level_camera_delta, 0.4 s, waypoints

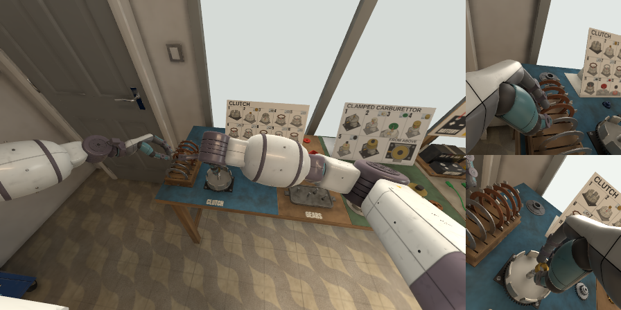R -69 518 427, 0 100 0, 2 0 100, 16, tips 22 38 153, 31 75 155, 6 74 154. L -308 519 510, 71 70 -2, -7 4 -100, 13, tips 21 -42 154, 30 -75 154, 6 -75 154. Base. Head 6 46. Camera 647, 0 72 70, 100 0 0

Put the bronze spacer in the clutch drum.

R502527509498500502486t502515496i499489496m500496499 L500499500500501499500t500500500i500499500m500500500 B500499500 E499500
